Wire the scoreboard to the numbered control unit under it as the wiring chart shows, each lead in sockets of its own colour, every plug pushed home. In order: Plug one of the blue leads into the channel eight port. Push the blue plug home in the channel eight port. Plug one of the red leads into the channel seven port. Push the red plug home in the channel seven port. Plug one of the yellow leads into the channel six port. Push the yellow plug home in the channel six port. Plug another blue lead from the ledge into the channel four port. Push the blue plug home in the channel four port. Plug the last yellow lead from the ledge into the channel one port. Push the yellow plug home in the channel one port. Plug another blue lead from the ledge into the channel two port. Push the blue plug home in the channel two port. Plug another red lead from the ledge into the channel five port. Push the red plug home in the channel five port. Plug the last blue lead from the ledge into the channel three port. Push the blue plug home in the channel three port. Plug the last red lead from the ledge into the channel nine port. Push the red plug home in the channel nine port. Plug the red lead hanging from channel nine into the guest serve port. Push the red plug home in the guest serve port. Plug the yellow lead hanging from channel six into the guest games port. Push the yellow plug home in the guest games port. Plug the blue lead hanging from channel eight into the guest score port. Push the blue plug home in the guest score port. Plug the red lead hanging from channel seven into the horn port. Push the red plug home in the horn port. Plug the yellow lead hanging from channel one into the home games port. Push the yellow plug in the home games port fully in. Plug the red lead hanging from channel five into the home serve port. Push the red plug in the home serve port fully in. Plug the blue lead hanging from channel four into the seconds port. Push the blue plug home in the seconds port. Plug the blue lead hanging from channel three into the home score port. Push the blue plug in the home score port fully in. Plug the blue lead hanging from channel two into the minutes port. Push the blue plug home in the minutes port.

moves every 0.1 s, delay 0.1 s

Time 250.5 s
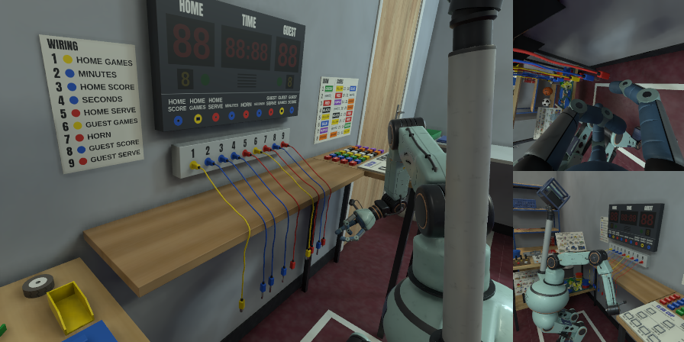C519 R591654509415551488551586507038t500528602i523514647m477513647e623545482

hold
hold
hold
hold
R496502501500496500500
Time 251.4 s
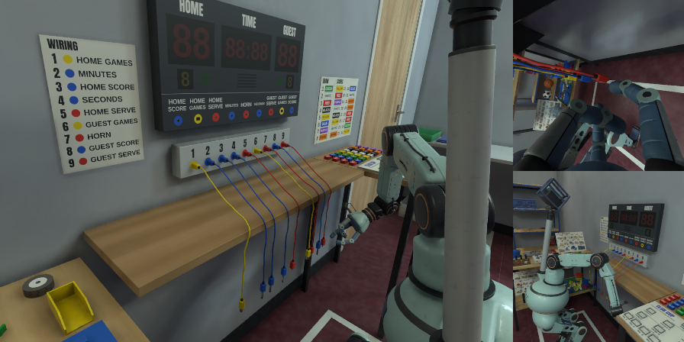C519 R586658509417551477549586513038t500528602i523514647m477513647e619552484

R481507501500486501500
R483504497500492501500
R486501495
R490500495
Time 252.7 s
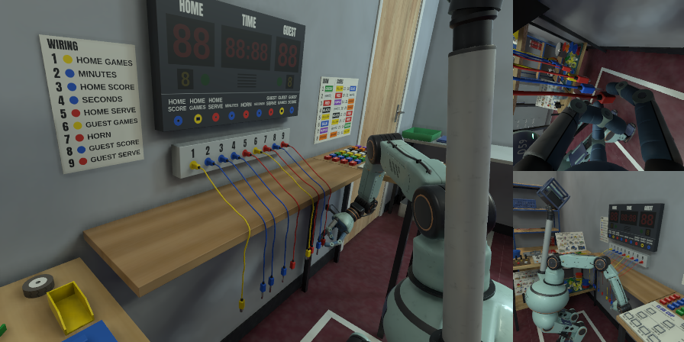C519 R575661508423550460544587523029t500528602i517510647m483510647e610558486

Ri489494495m511494496
Ri488494495m511495496
Ri488496495m512497496
hold
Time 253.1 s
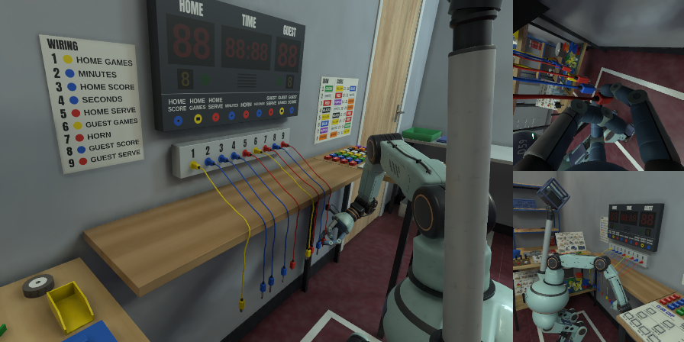C519 R575661508423550460544587523021t500528602i513504645m486504646e610558486

Ri488499495
hold
Rt500500498
hold
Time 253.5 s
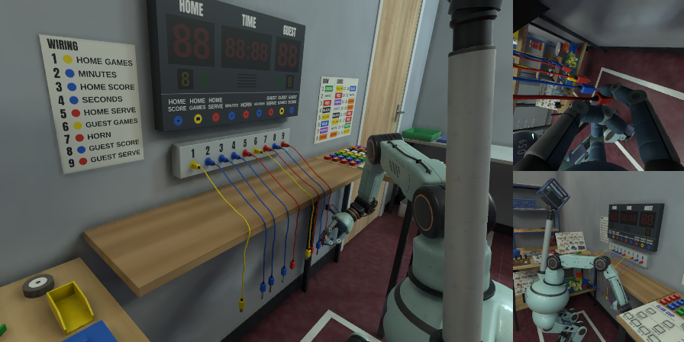C519 R575661508423550460544587523021t500528602i512504646m486504646e610558486

hold
R504498498
R509496495
R515493490
R521490487
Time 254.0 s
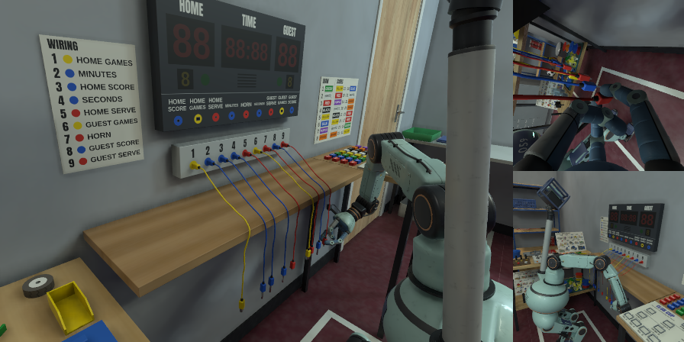C519 R577661507423550460544587523021t500528600i512504646m486504646e611557486

R527484484501500498500
R531477483502501496500
R529467484503503494500
R526458486504504491500
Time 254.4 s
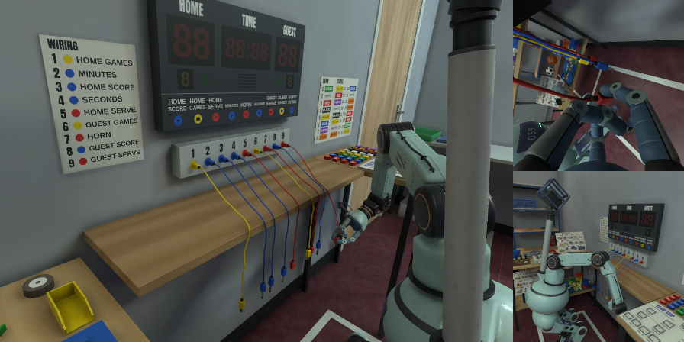C519 R588654500424553462547585524021t500528600i512504646m486504646e617546483

R522447489506505487500
R518439492507506483500
R513435495507505481500
R507432499508503480500
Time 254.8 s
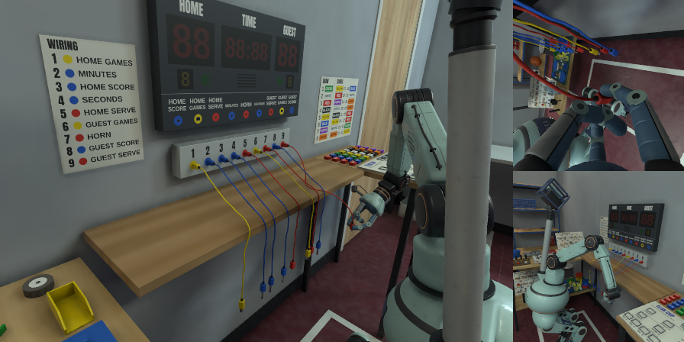C519 R598633495432569473564573526021t500528600i512504646m486505646e617517470

R499434504509499478500
R492435509510495476500
R484436514512491474500
R479437518513488473500
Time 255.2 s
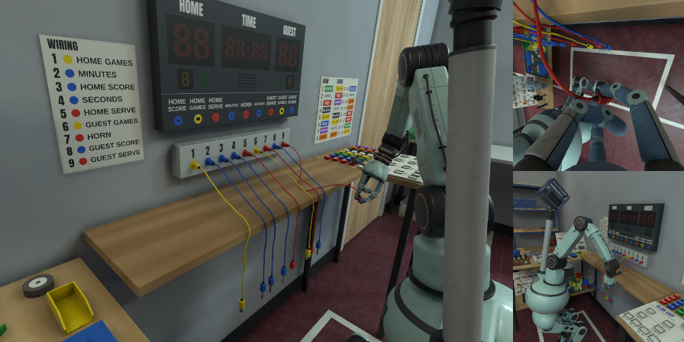C519 R599605497458590484583545534021t500528600i512504646m486505646e604492445

R476438519514487474500
R475438520516487474500
R475441519518486475500
R475442518518485477500
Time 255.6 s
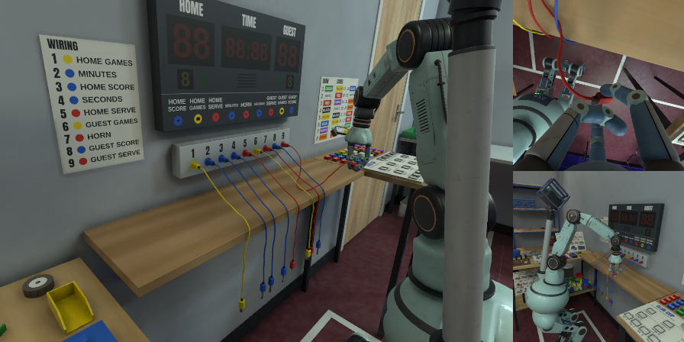C519 R591578505499600500584501555021t500528600i512504646m486505646e594483425

R474443514517482481500
R473446509514479486500
R473451502510475491500
R471454497507471494500
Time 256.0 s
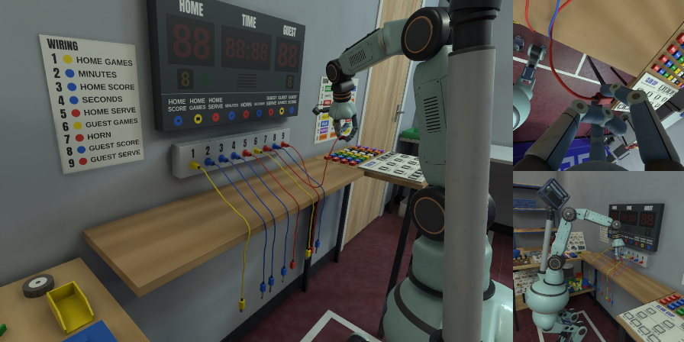C519 R580554512523593527561464570021t500528600i512504646m486505646e592480413

R469456493504468497500
R468458492502467499500
R467463494500466500500
R465469497500465501500
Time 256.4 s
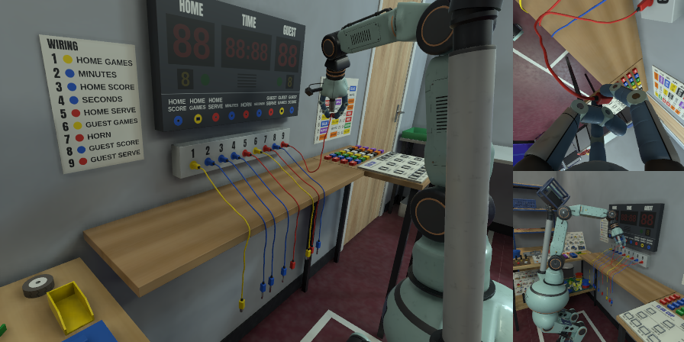C519 R567534511512590543522455587021t500528600i512504646m486505646e595477404

R463482503500466501500
R460494509500466500500
R458508517500466500500
R456518522500466501500
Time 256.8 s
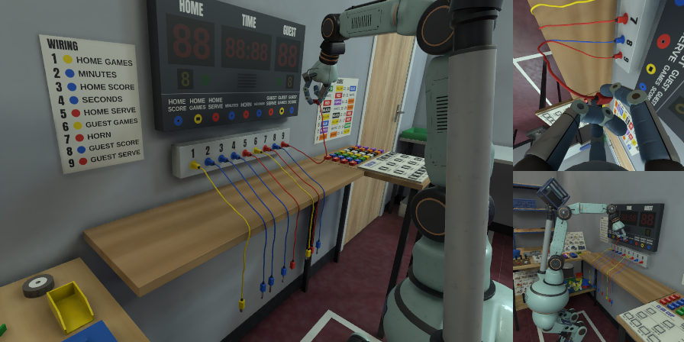C519 R550525512489589544477455586021t500528600i512504646m486505646e594478406

R458523524500470501500
R462523523500475501500
R470520520500482501500
R478515516500488501500
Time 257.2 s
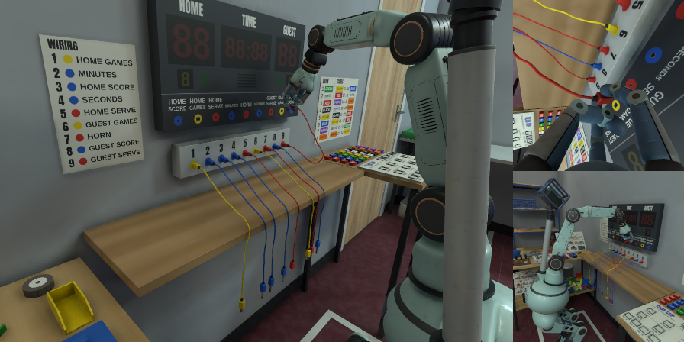C519 R532533521471589535441455567021t500528600i512504646m486505646e587483421

R486509511
R493505506500498501500
R497502502
hold
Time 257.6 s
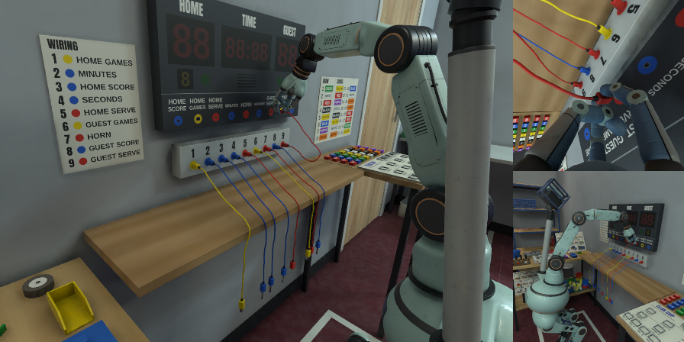C519 R525537526467589531434455560021t500528600i512504646m486505646e584487429

hold
hold
hold
hold
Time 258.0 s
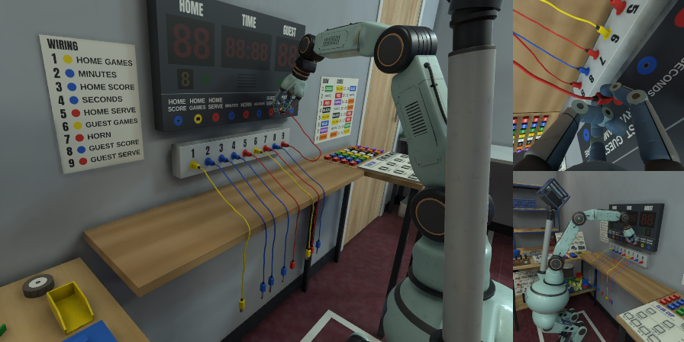C519 R524538526466589531435454560021t500528600i512504646m486505646e584487429

hold
hold
hold
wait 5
R496503502505501505500
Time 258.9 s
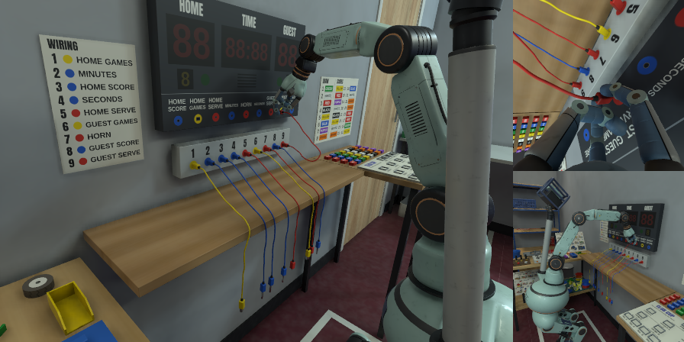C519 R524538526466589531435454560021t500528600i512504646m486505646e584487429

R493505503509502510500
R494503502507501508500
R496501502
R496501503
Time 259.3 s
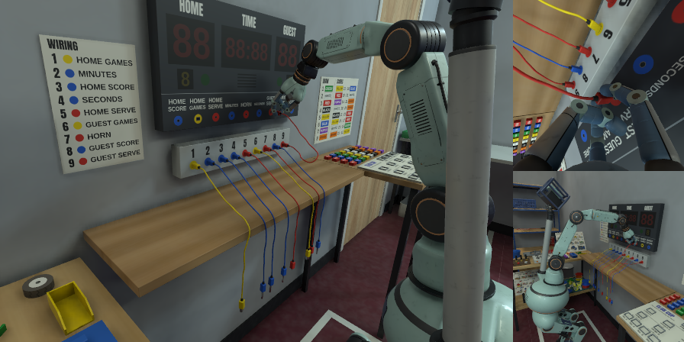C519 R522539527459583539440444557021t500528600i512504646m486505646e586484425

R497500503
R497499503
R497500502
hold
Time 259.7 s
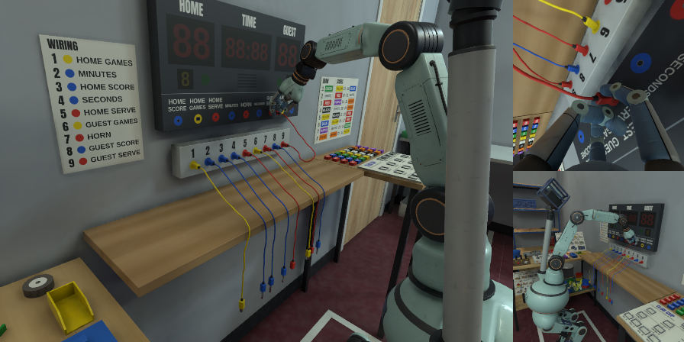C519 R521539529459582539441443557021t500528600i512504646m486504646e585485426

R499500501
hold
hold
hold
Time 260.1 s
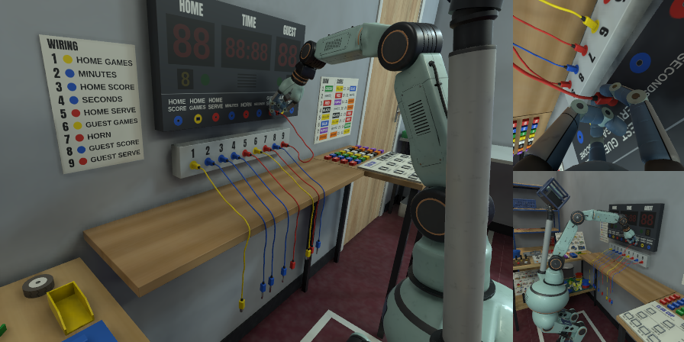C519 R521539529459582539441443557021t500528600i512504645m486503646e585485427

hold
hold
hold
R497499503
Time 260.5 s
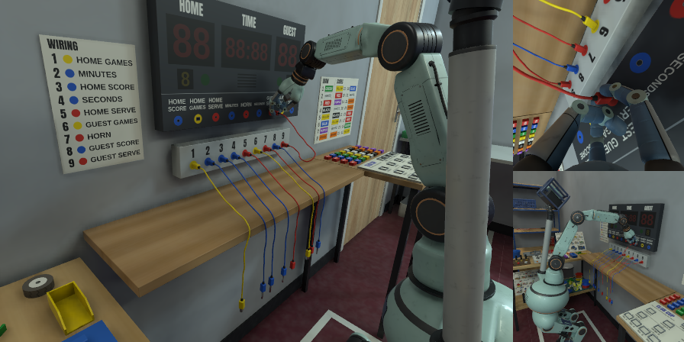C519 R521539529459582539441443557021t500528600i512504645m486503646e585485427

R495498505
R495499504
hold
hold
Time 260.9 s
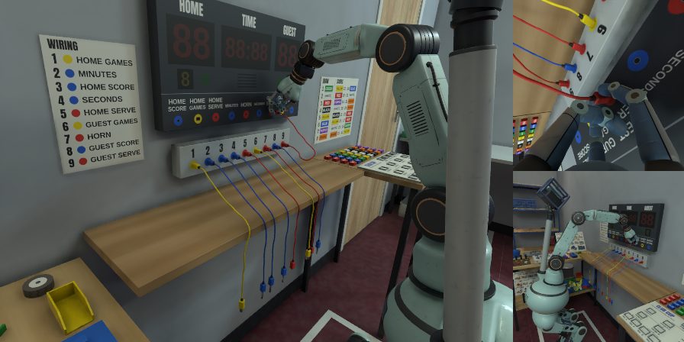C519 R520538530459582539440443557020t500528600i512501645m486501646e584486428

hold
Rt500500501i506504499m494504499
Rt500500502
Rt500500501i506504499m494504499
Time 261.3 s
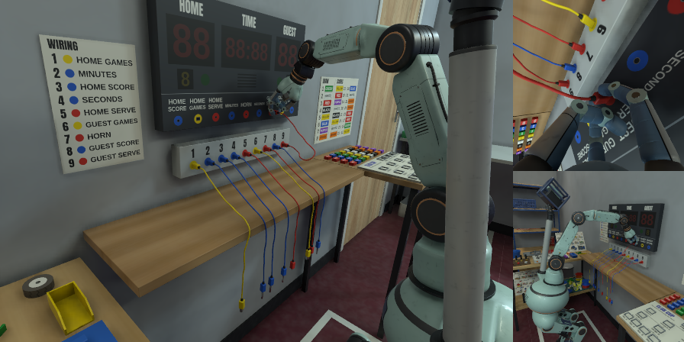C519 R519538530459582539440443557023t500528601i514502644m484502645e584486428

Rt500500498i506504499m493505500
Ri509508502m494507502
Ri506508503m496507502
Ri503506503m499505502
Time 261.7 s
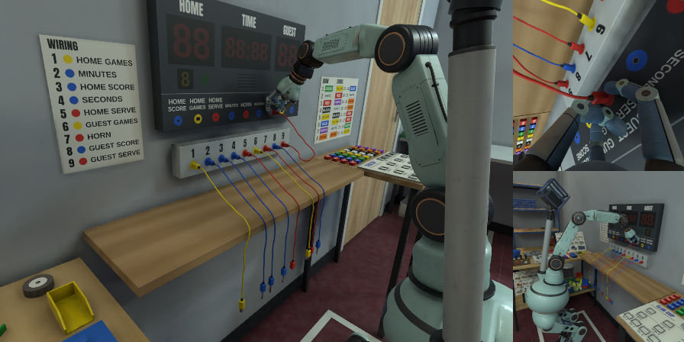C519 R519538530459582539440443557035t500528600i522509644m477509645e584486428

hold
Rt500500501m501502500
hold
Rt500500502
Rt500500502
hold
R502500498499500499500t500500501
R505499496498500498500
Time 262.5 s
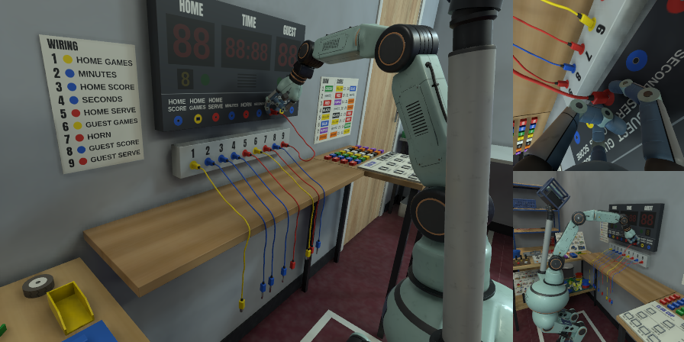C519 R519538530459582539440443557038t500528602i524513646m477513646e584486428

R509498494497499496500
R511498493496498495500
R509499494496499496500
R506499495497499497500
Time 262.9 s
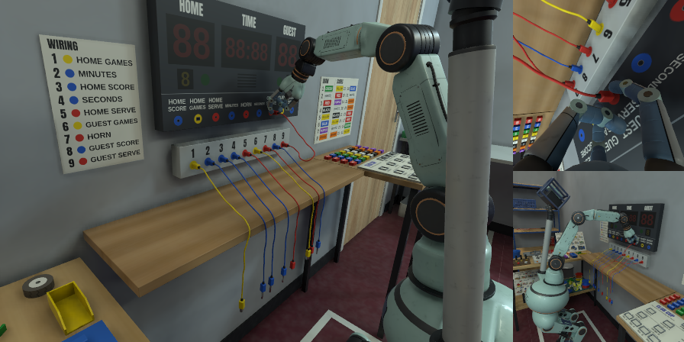C519 R522538528463586535437449558038t500528602i524513646m477513646e584486428

hold
hold
hold
hold
Ri493496501m507496501
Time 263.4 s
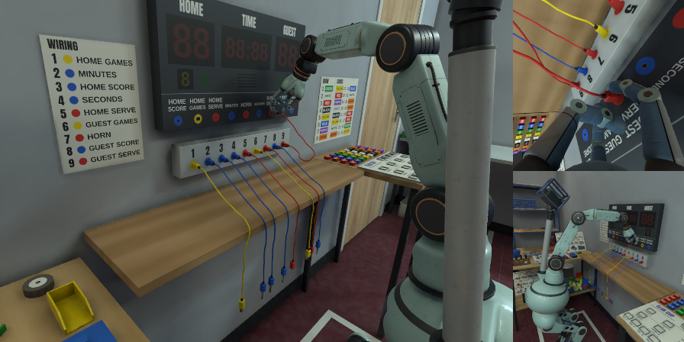C519 R524538526464588532435452559038t500528602i524513646m477513646e584486428

Ri493497501m506496501
Ri493497501m506496501
Ri493497501m507496500
R501500500i493496500m508496499
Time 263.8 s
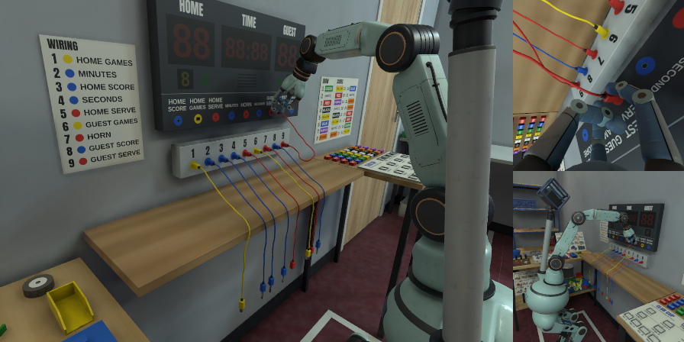C519 R524538526464588532435452559030t500528602i518510647m483510647e584486428

Ri491495498m509495498
R500500500i491495497m508495498
hold
Ri492495497m507496498
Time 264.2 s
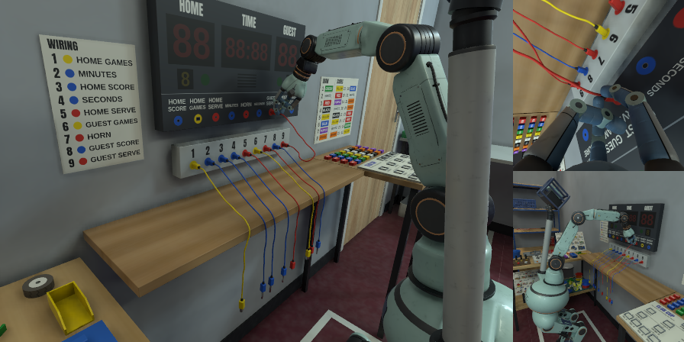C519 R524538526464588532435452559017t500528602i510506647m491505647e584486428

Ri490495496m511496496
Ri489495495m513496494
Ri486495493m515496492
Rt500500497i484495491m515497492
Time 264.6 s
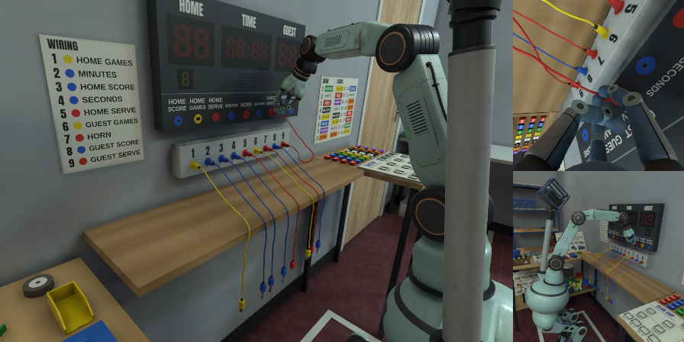C519 R524538526464588532435452559015t500528603i509503647m492503647e584486428

Rt500499497i484497491m515498492
R500500500
R496500504
R491499508
R488499511
R488500512t500501501i495507499m504507499
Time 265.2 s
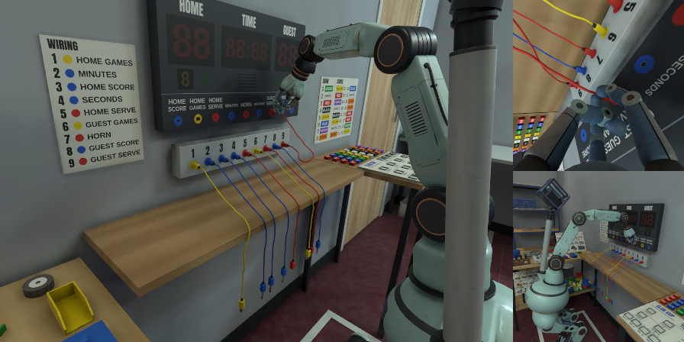C519 R523537528465588532435452559013t500527599i508499645m492498646e583487430

R490500510t500501502i495511501m504512500
Rt500501502i496511502m502513501
Ri497512504m500514503
Rt500499498i498512504m499514504
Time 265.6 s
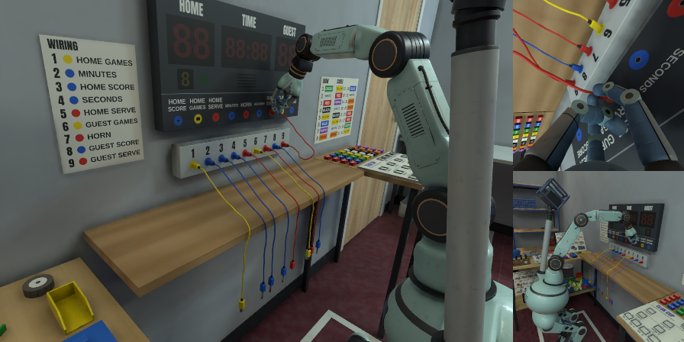C519 R521537530465588532435453559016t500528601i509494643m492495643e582489433

Ri499513504m499514505
Ri507504500m491505502
Rm494504500
hold
Rt500500501i503509501m495506500
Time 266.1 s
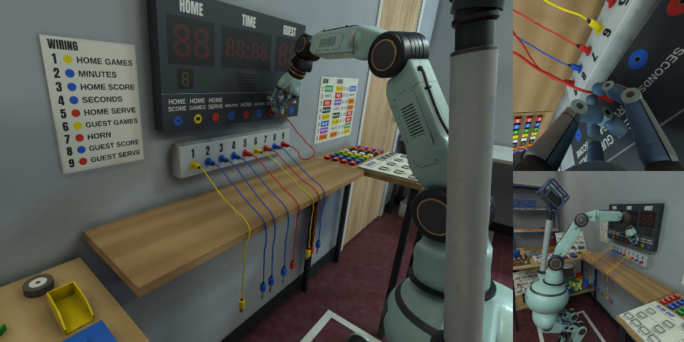C519 R520537530465588532435452559021t500527599i511491641m487496643e581489433

Rt500501501i501514501m493505500
Rt500501502i502514502m491505502
Rt500501502i505515504m489505502
Ri508517508
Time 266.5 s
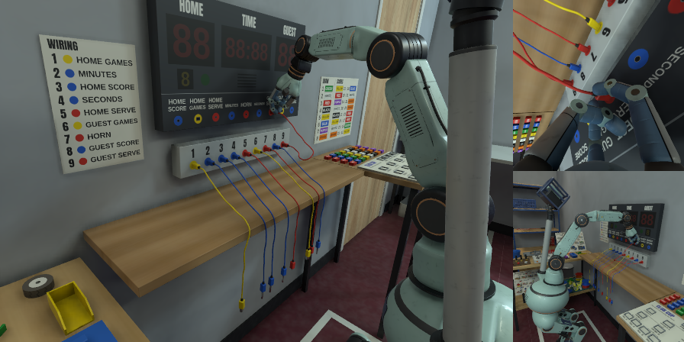C519 R520537531465588532435452559026t500528601i513492638m480502644e581490433

Rt500499498i508517508m495502501
Ri511514505
Ri508506503m502504501
Ri503502501m503506501
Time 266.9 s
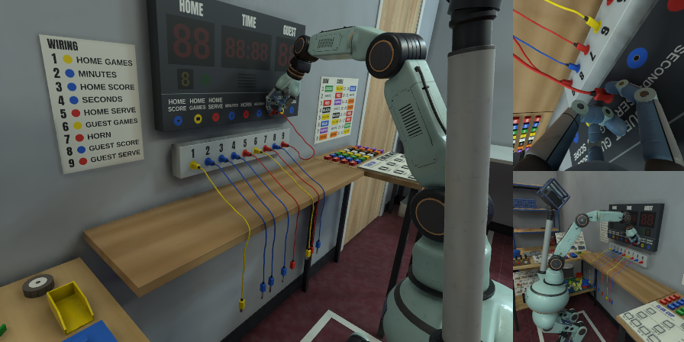C519 R519537531464588532435452559037t500528600i522510646m473505645e581490434

Ri499499500m503506501
Rt500500501
R501497499t500501501i498500499m501502500
R504493496499501500500t500501502m501501500
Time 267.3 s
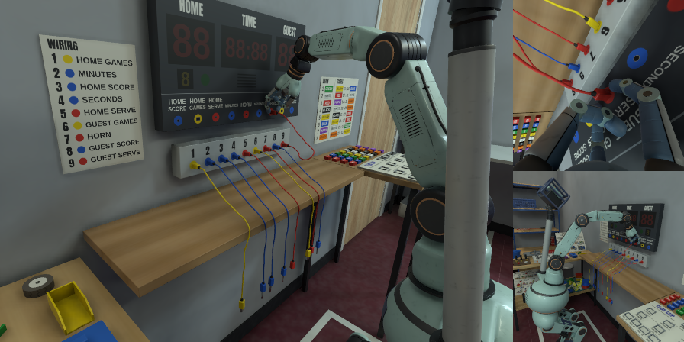C519 R519537531464588532435452559039t500527600i525512647m476512646e581490434

R511491490495502501500t500501502i499501500
R519492484490503503500
R528495476484505504500
R536499469479507505500
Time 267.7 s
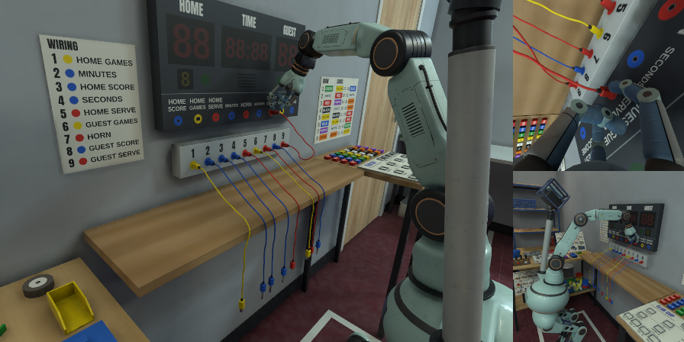C519 R524534527463589527438455564039t500529602i523513647m476513646e583488432

R540505465475508506500
R542511464472510507500
R540516466471512507500
R537520466471513508500
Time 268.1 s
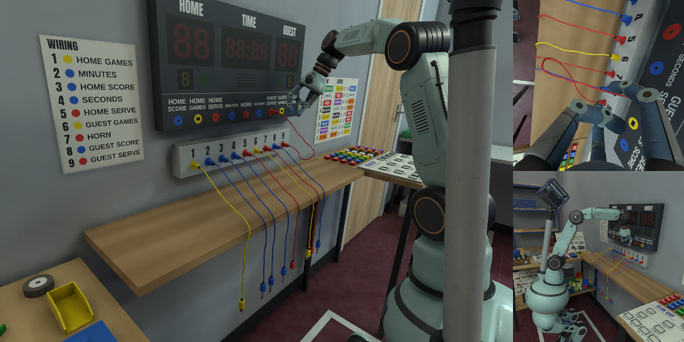C519 R540536511456590501451475583039t500529602i523513647m477513646e590484427

R533525468471515508500
R531528471472516508500
R528532474473517508500
R524535476474518507500
